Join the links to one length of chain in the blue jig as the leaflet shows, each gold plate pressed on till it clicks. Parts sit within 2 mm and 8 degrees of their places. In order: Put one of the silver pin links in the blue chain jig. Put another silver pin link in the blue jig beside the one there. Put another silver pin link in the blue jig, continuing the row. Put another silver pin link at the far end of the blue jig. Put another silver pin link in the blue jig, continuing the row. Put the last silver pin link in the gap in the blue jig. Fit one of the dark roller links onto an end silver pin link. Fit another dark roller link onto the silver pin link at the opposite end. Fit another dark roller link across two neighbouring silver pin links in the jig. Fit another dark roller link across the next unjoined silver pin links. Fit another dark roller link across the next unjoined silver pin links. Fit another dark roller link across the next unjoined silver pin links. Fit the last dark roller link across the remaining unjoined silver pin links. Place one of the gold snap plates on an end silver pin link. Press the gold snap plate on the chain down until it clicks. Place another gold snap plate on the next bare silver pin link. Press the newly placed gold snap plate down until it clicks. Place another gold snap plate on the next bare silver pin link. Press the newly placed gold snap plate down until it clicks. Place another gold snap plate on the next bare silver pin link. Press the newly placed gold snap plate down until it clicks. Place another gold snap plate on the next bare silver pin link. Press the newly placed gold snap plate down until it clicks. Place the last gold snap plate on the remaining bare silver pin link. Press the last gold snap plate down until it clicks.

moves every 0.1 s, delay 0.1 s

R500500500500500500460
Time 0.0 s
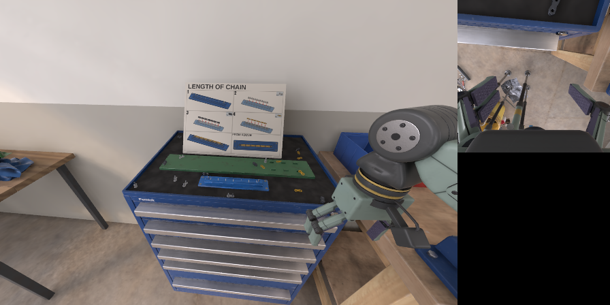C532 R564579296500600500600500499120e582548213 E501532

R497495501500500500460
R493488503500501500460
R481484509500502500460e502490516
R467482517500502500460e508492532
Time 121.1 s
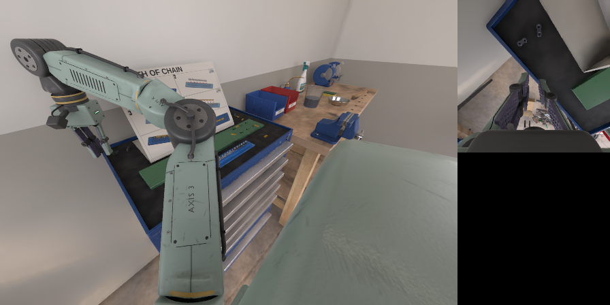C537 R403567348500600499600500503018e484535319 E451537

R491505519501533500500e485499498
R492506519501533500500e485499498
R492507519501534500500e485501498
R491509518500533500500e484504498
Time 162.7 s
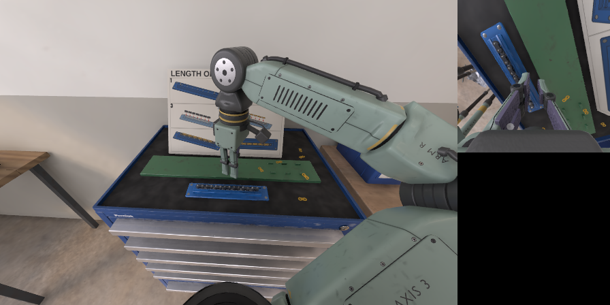C537 R507569330500600502551499586015e576534276 E499537

R537505519502529497500
R534507517501526497500e505503492
R528508513501522498500e504504495
R519509509501514498500e503504497
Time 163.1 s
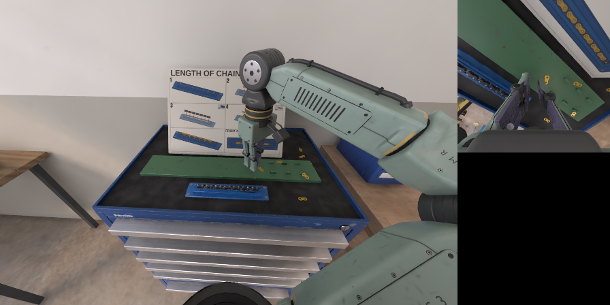C537 R523571338504600503582495557015e579537273 E499537

R511508506501508499500
R504505503
R501503500500501500500
hold
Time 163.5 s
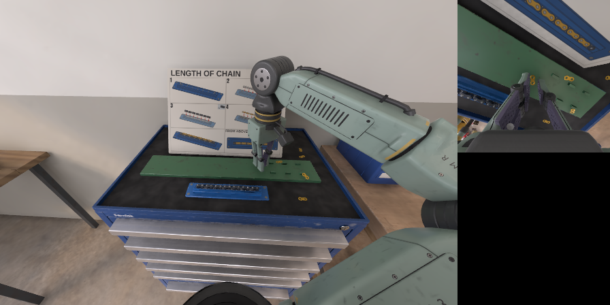C537 R529574341505600503590494544015e580538272 E499537

hold
R500500500
hold
R500500500500500500495
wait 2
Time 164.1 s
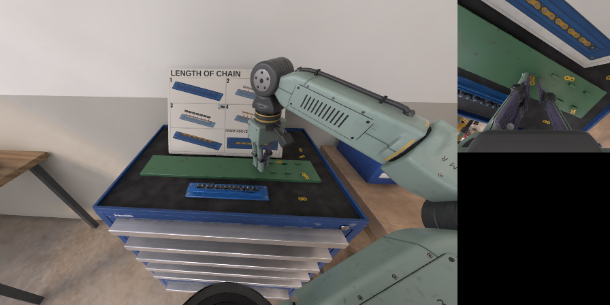C537 R529575341506600503590494544013e580538271 E499537

hold
hold
R500502501
R500504501
R500505500
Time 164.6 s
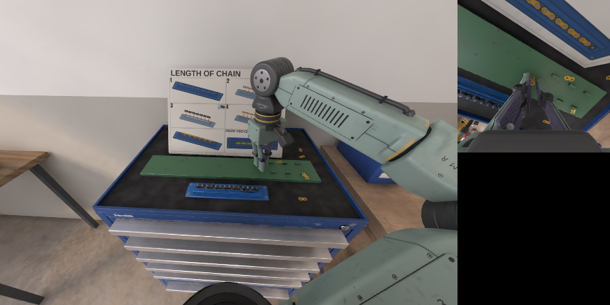C537 R529575341506600503590494544010e580538272 E499537

R500504500
R500503500
R500502500
R500501500
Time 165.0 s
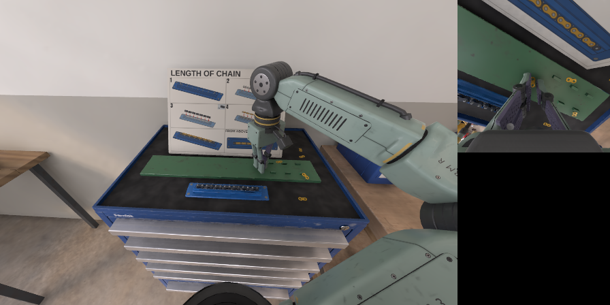C537 R529577341505600503590494544010e581539272 E499537

hold
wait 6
R500502500
R500504500
hold
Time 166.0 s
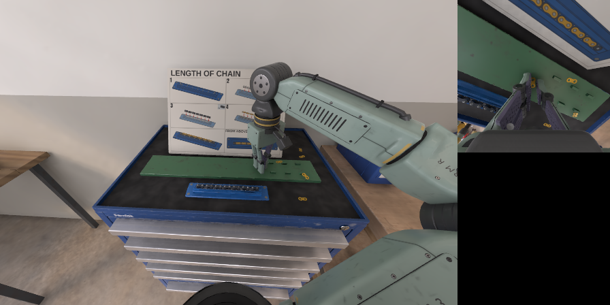C537 R529577341506600503590494544010e581540272 E499537

hold
R500502500499500501500
R500502500499500502500
R500502500499500502500
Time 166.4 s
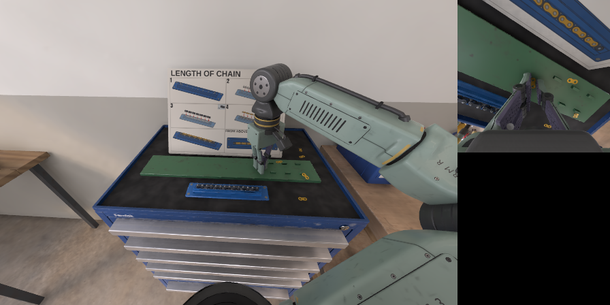C537 R529577341505600503590494544010e581540272 E499537

R500502500499500502500
hold
R500502500499500501500
R500502500499500501500
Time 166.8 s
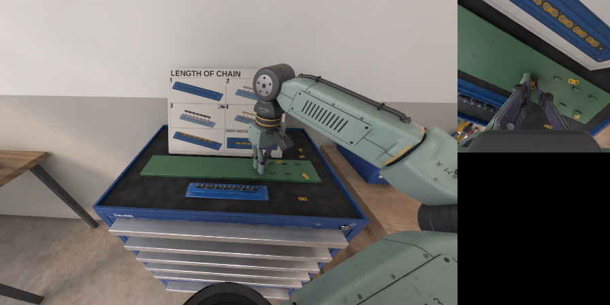C537 R529577341502600502590497544010e581541272 E499537

hold
hold
hold
hold
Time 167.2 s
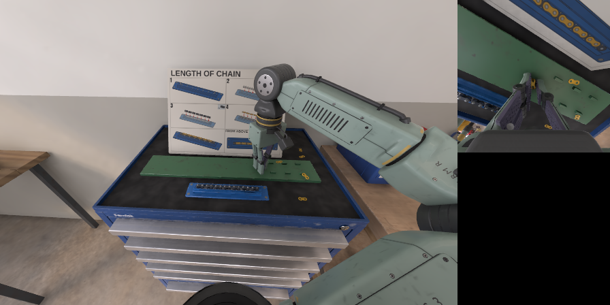C537 R529578341501600501590498544010e582541272 E499537

hold
hold
R500501500499500501500
hold
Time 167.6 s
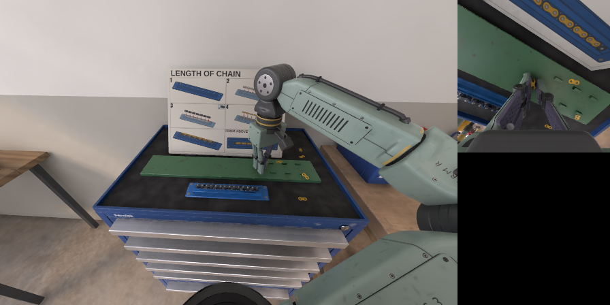C537 R529578341501600501590498544010e582541272 E499537

hold
hold
R500501500500500501500
hold
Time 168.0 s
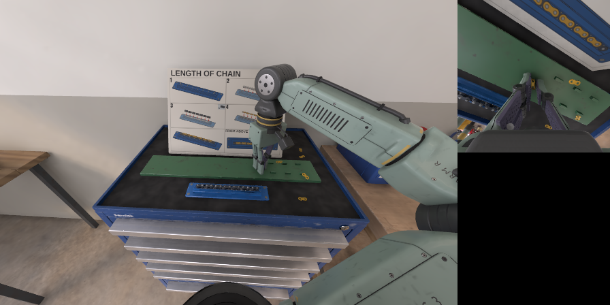C537 R529578341500600500590500544010e582542272 E499537

hold
hold
hold
hold
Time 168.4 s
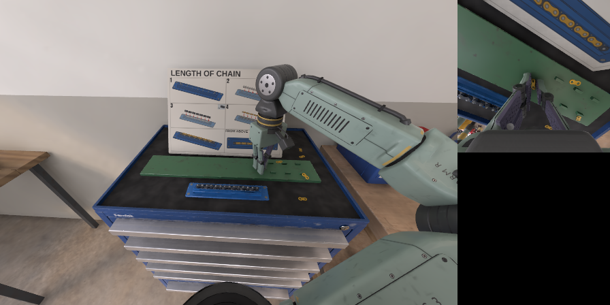C537 R529578341499600500590501544010e582542272 E499537

R500501500500500500491
hold
hold
hold
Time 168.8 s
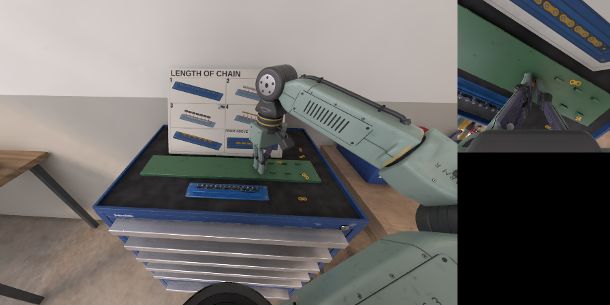C537 R529578341499600500590501544003e582542272 E499537

hold
hold
R500500500
hold
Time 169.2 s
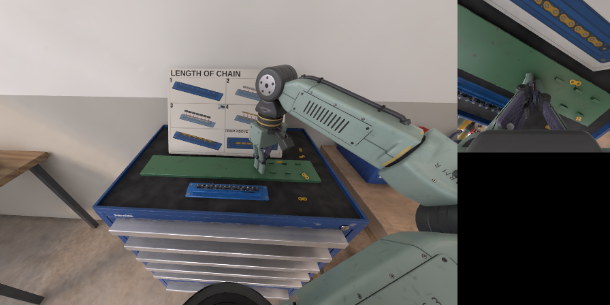C537 R529578341499600500590501544001e582542272 E499537

hold
hold
R502494499500502499500
R505489498501506497500
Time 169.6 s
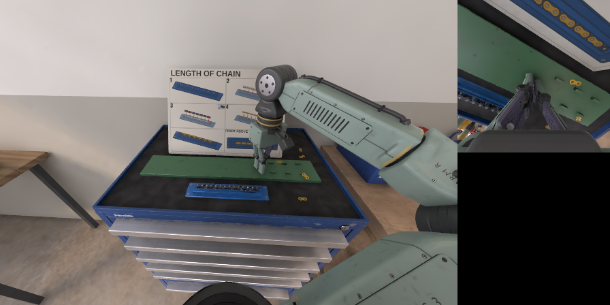C537 R529578341499600500590501544001e582542272 E499537

R510489495503516492500e496486492
R516493493504525487500e496488493
R516497493503527486500e498495500
R514500494501523488500e498497503
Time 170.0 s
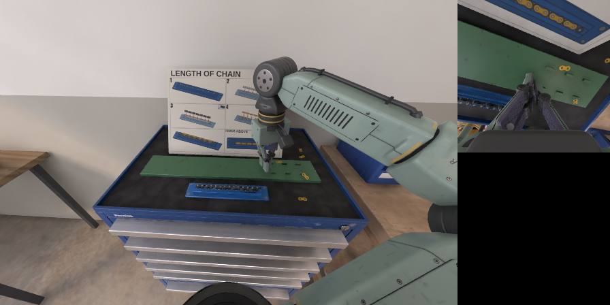C537 R533574339511599502597489523001e581538270 E499537

R511501495500517491500e497497504
R507502496500510494500e499500503
R503502498500505496500e500501503
hold
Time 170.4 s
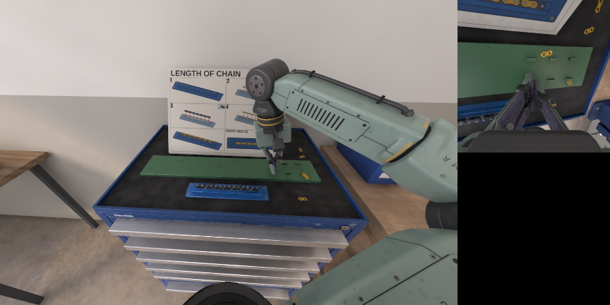C537 R538574337525597499597475497001e580537271 E499537

hold
hold
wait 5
R501502500499501500500
R501504500498501499500
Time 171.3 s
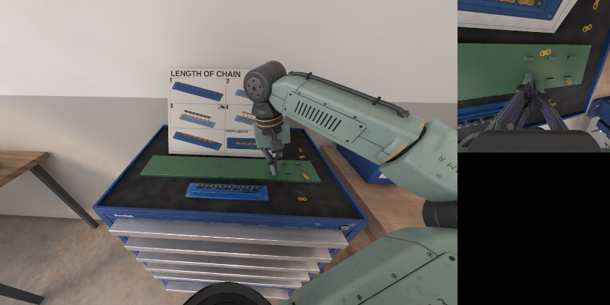C537 R538575337526597499596474496001e580537271 E499537

R501504500
R500503500
R500502500
R500502500
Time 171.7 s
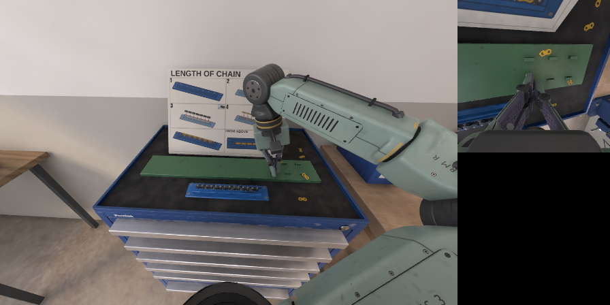C537 R538576337527596497596473495001e580537272 E499537

R500502500
hold
hold
R500500500500500500514
hold
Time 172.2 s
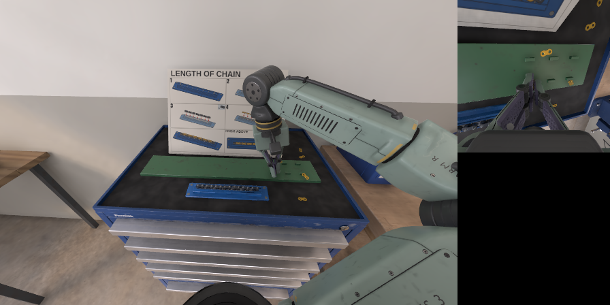C537 R538577337527596497596473495001e580538272 E499537

hold
hold
hold
hold
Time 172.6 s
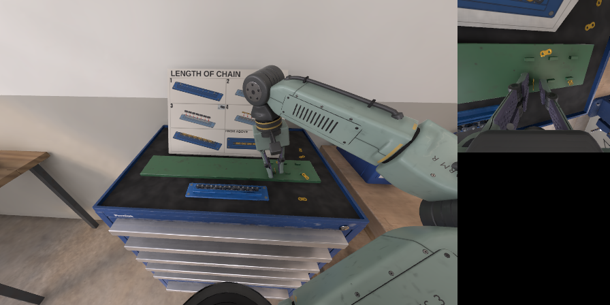C537 R538577337527596497596473495020e580538272 E499537

R500501500500500504500
R500501500501500512500
R501501500501500517500e512517486
R502501500501500518500e510511481
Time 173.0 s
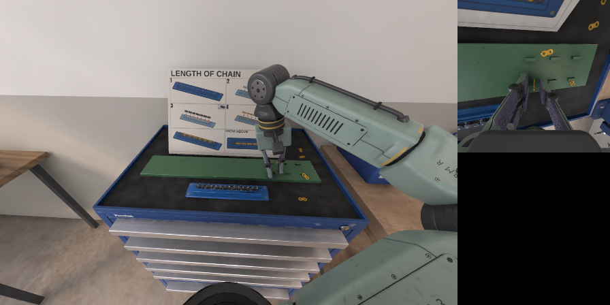C537 R538577337519598497598481495020e582541271 E499537

R501500500501500514500e506505484
hold
R500500500500500502500
R500500500
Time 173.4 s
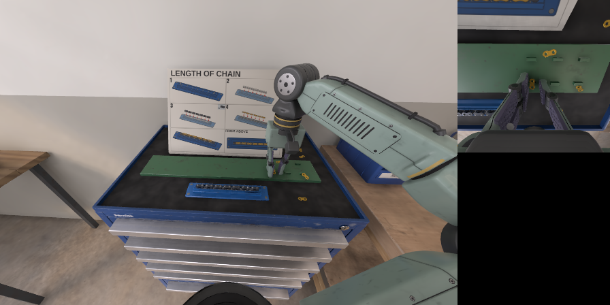C537 R539577337500600498600500495020e584544265 E499537

hold
R500500500500500500480
hold
hold
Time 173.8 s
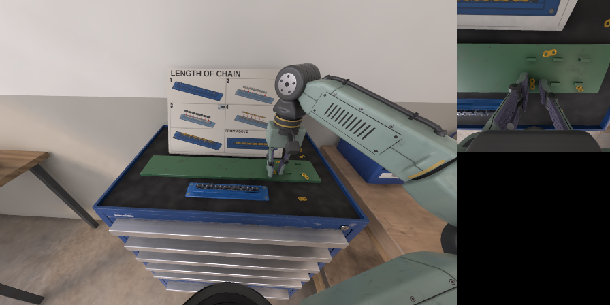C537 R539577337500600498600500495019e585544265 E499537

hold
hold
hold
hold
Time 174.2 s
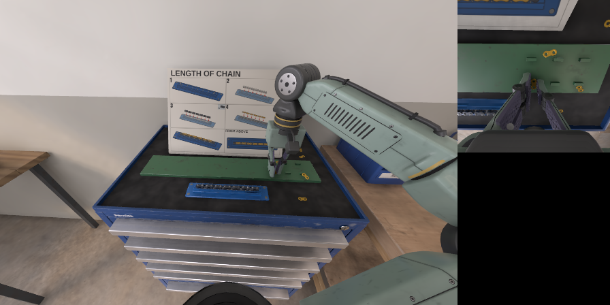C537 R539577337500600498600500495010e585544265 E499537

hold
R500498500
R500495500
R497490497500494500500
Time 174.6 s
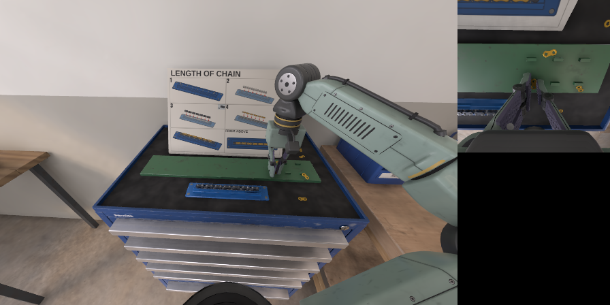C537 R539577337500600498600500495010e585544265 E499537

R491487493500482500500
R487488490500473501500e500501503
R486492489500470501500e498494498
R487495489499470501500e498495499
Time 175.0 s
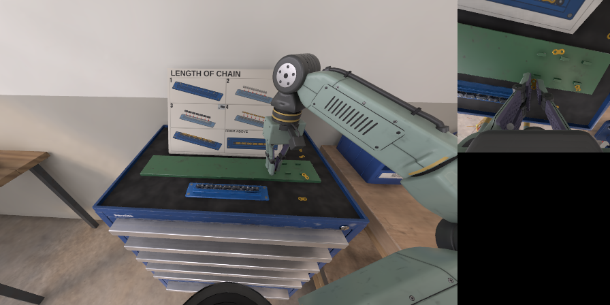C537 R535572334499600499598501518010e584544266 E499537

R486497489499469501500e500502503
R485498489500469501500e499498500
R486499489499471501500e500499501
R486500489499471501500e501504505
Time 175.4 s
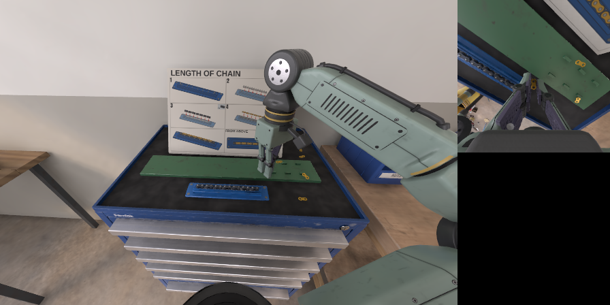C537 R529570329499600498580502560010e584542266 E499537

R486501489499470502500e499499501
R486501489499470501500e499499502
R486501488499470501500e499499503
R487503490499472501500e499498501
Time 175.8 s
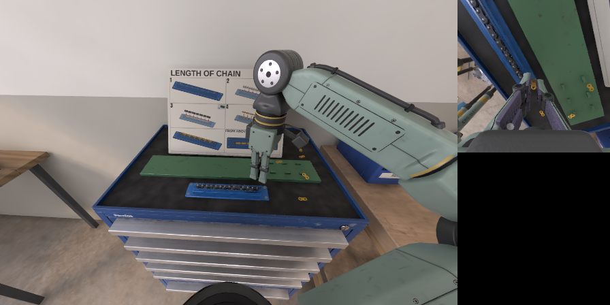C537 R524570325499600497547504588010e583542267 E499537

R489504491499475501500e500502504
R491504493499481501500e501507508
R494505495499487501500
R497504497499493500500
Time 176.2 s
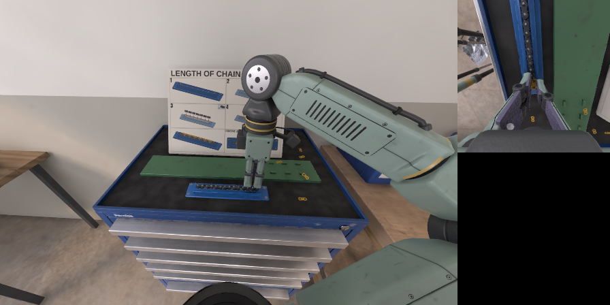C537 R519572321499600495512505599010e583543269 E499537

R499502499500497500500
R499501500
R500501500
hold
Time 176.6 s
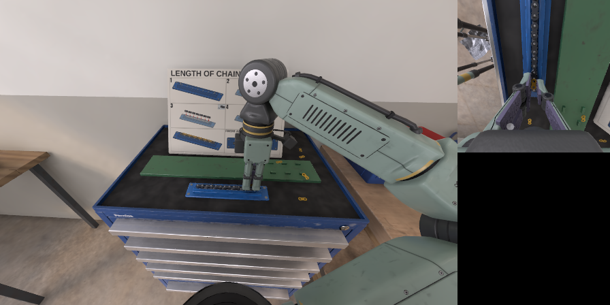C537 R518573320500600495505505600010e584545270 E499537

hold
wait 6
R499502500501500499500
R499504500
R500504500
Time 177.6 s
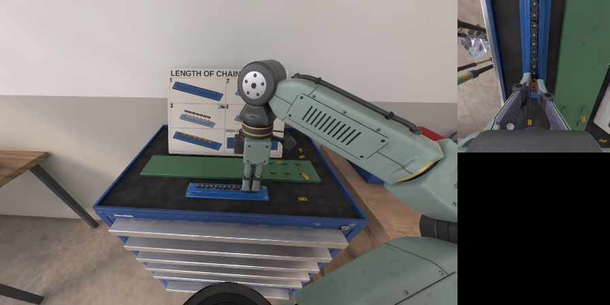C537 R518574320500600495505505600010e584545270 E499537

R500503500
R500502500
hold
hold
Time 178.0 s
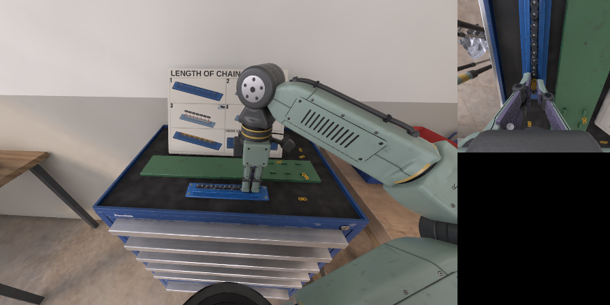C537 R518575320500600495505504600010e584546270 E499537

hold
R500500500500500500510
R500500500500500500505
hold
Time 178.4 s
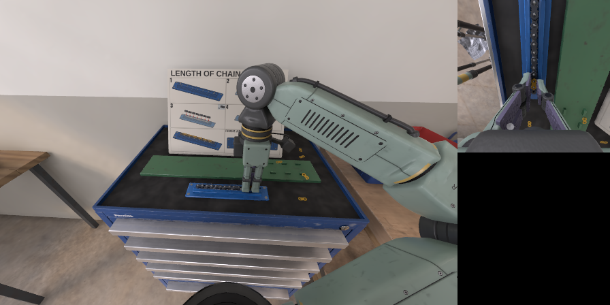C537 R518575320500600495505504600012e584546270 E499537

hold
hold
R500496500502500500500
R500494500505500500500
R500495499
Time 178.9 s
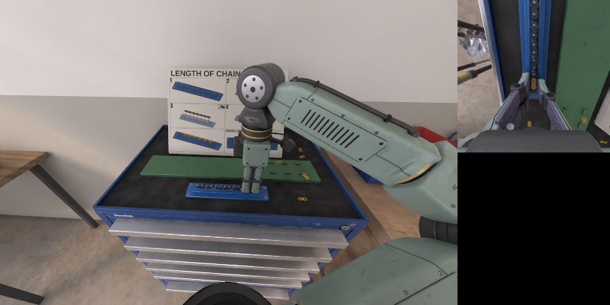C537 R518574320500600496505504600015e584546270 E499537

hold
hold
hold
R500500500500500500494
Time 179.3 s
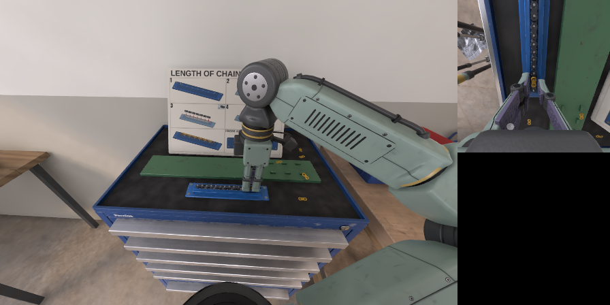C537 R518573320500600500505500600015e584546269 E499537

hold
hold
hold
R500501500
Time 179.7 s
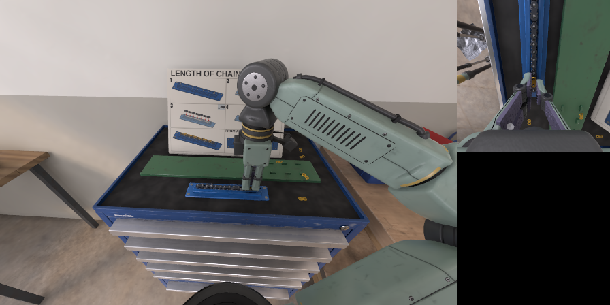C537 R518573320500600500505500600008e584546269 E499537

R500503500
R500505500e501499496
R500508500e501496492
R500509500e500494491
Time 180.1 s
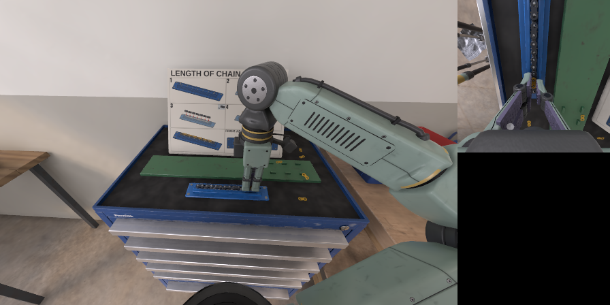C537 R518574320500600500505500600008e584546268 E499537

R500513500e501496491
R500514500e501499493
R500514500e502502496
R500510500
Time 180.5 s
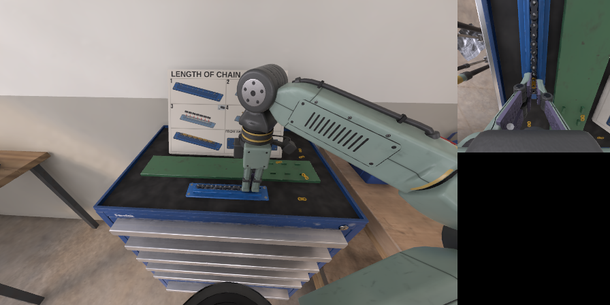C537 R518575320500600501505499600008e584542266 E499537

R500504500
R500499500
R500495500
R500493500
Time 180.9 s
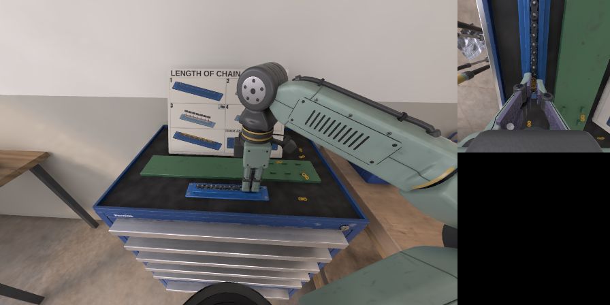C537 R518574320500600500505500600008e584542265 E499537

R500494500
R500497500
hold
hold
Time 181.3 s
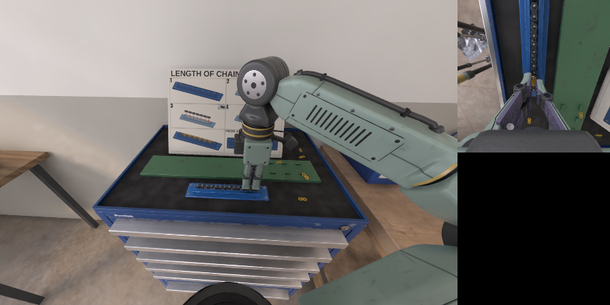C537 R518572320500600500505500600008e583541265 E499537

hold
R508498499500500500511
R519495498501500500500e506506485
R533496496502501500500e507504468
R545498493502501500500e508506456
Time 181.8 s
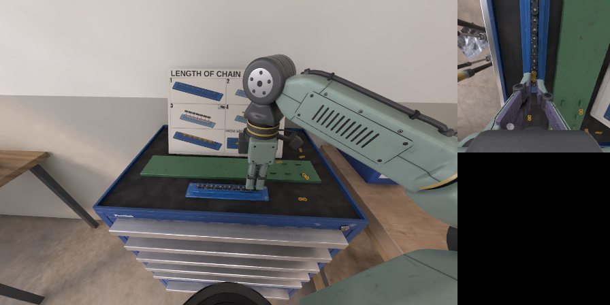C537 R521571319500600501505499600012e584542263 E499537

R551502492503501500500e506506451
R551505492503500500500e503506452
R545508493502500499500e498500456
R536511495502501499500e498503467
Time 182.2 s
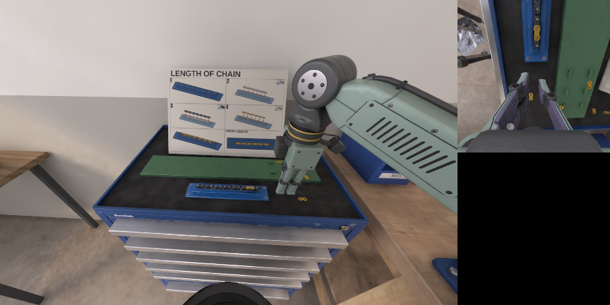C537 R542572316500600505506495600019e587545243 E499537

R524512497e500506480
R513511498e502508490
R504506500
R501503500
